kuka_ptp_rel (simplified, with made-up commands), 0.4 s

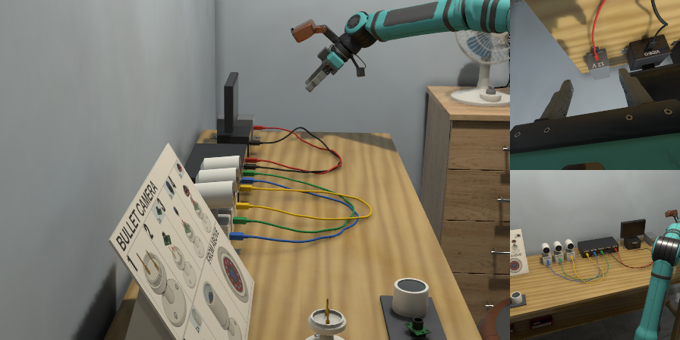R joints 24 16 87 38 51 -63, 885 -253 173, 62 25 -74, -37 93 0, 70. Base. Camera 117 1820 617, 40 -87 -31, -91 -42 1

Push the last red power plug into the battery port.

PTP_REL {A1 0.06, A2 -0.08, A3 0.03, A4 -0.01, A5 0.08, A6 -0.02}
